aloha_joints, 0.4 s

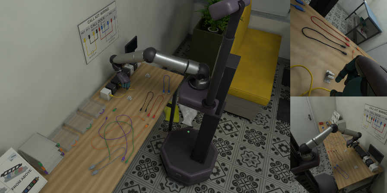R joints -18 75 -28 47 -137 -99 5, 587 124 902, 3 15 -99, -97 25 1, 8, tips 15 30 124, 15 63 125, 7 43 75, -10 40 66, -22 39 60. Torso joints 765. Base. Camera -140 1181 2112, 32 -62 -72, -88 -47 0
[-0.313, 1.312, -0.482, 0.829, -2.387, -1.725, 0.083, 0.09, 0.015, 0.030, 0.124, 0.015, 0.063, 0.125, 0.007, 0.043, 0.075, -0.010, 0.040, 0.066, -0.022, 0.039, 0.060, 0.765, 0.000, 0.000, 0.000]

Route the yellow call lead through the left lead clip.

[-0.340, 1.408, -0.497, 0.700, -2.486, -1.785, -0.063, 0.09, 0.015, 0.030, 0.124, 0.015, 0.064, 0.125, 0.007, 0.043, 0.075, -0.010, 0.040, 0.066, -0.022, 0.039, 0.060, 0.765, 0.000, 0.000, 0.000]
